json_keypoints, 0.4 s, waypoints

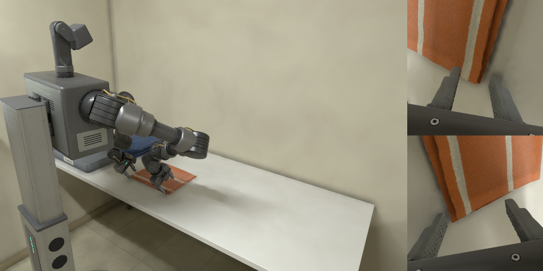R 449 -129 54, 56 8 -82, 81 12 57, 79. L 399 123 37, 50 7 -86, -85 -12 -51, 40. Base. Camera -431 -1150 850, 70 62 -36, 67 -74 4
{"right": {"points": [381.1, -138.9, 153.0, 408.2, -135.0, 26.0, 489.1, -123.1, 82.6]}, "left": {"points": [338.3, 114.3, 140.1, 373.0, 119.6, 21.5, 424.1, 126.9, 52.0]}, "base": [0.0, 0.0, 0.000]}

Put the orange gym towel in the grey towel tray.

{"right": {"points": [371.9, -140.2, 174.8, 379.8, -138.9, 44.6, 470.5, -125.6, 90.5]}, "left": {"points": [340.6, 114.9, 162.3, 350.3, 115.9, 37.3, 417.5, 125.6, 63.8]}, "base": [-0.2, 0.0, 0.000]}
